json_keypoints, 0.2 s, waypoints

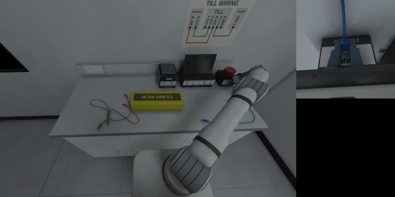R 661 -554 845, 47 0 -88, -1 100 -1, 15. Base. Head -1 50. Camera 0 148 1467, 64 -2 -77, -3 -100 0
{"arm": {"points": [604.7, -553.5, 950.7, 660.9, -570.9, 844.7, 660.5, -536.1, 844.5]}, "base": [0.0, 0.0, 0.000], "head": [-0.025, 0.874]}

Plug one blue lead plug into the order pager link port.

{"arm": {"points": [612.0, -553.4, 951.0, 668.9, -567.7, 845.4, 668.6, -539.7, 845.2]}}
